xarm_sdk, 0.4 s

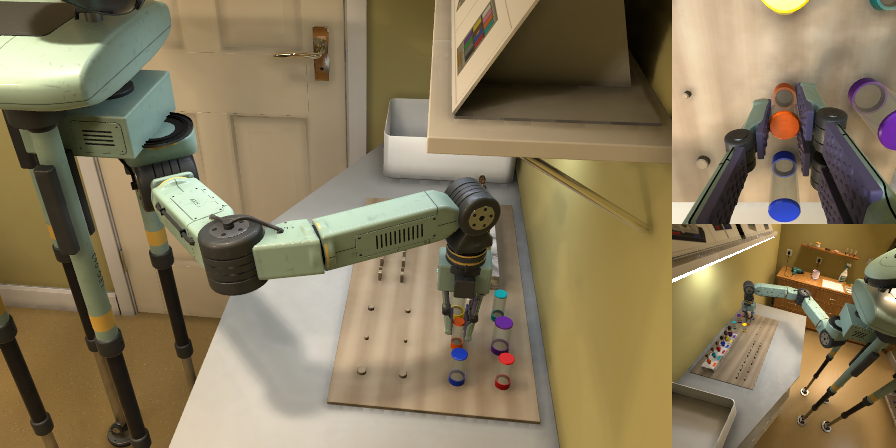R 786 -149 60, 0 0 -100, 100 2 0, 19. Base. Camera 735 -1012 868, -15 81 -57, 99 16 -3
arm.set_servo_cartesian([786.4, -149.2, 60.0, 179.9, 0.1, 91.0])
arm.set_gripper_position(135)
base.move(0.0, 0.0, 0.0)

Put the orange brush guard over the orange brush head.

arm.set_servo_cartesian([786.5, -149.0, 63.9, 179.9, 0.1, 91.0])
arm.set_gripper_position(72)
base.move(0.1, 0.0, 0.0)
